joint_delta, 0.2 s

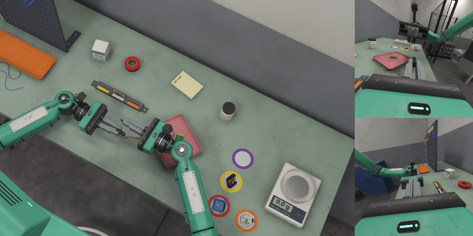R joints 31 31 -47 98 -54 45 -81, 546 13 172, 2 100 0, 100 -2 3, 1. L joints 18 27 -32 92 -59 61 -87, 529 47 97, 0 -100 0, -100 0 0, 9. Torso joints 725. Camera 64 -340 1494, 40 15 -91, 48 -88 6

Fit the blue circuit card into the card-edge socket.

R447474551491566542434499 L500500500499500500500491
